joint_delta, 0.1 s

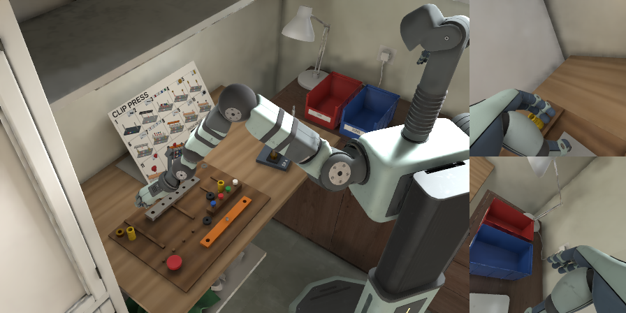R joints 171 67 44 117 79 -12 -45, 428 -348 318, 0 0 -100, 100 0 0, 81, tips 13 -10 103, 18 89 104, 3 90 105, -11 90 102. L joints 152 42 -47 105 14 16 50, 321 673 103, 39 9 -92, 24 -97 0, 35, tips 13 -15 104, 20 -63 105, 5 -63 105, -9 -34 55. Torso joints 755. Base. Camera -575 668 1091, 69 -21 -69, -30 -95 0

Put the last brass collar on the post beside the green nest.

R499499500499500500500500 L473560488386490445497501t500500500i500500500m500500500r500500500 B500500500
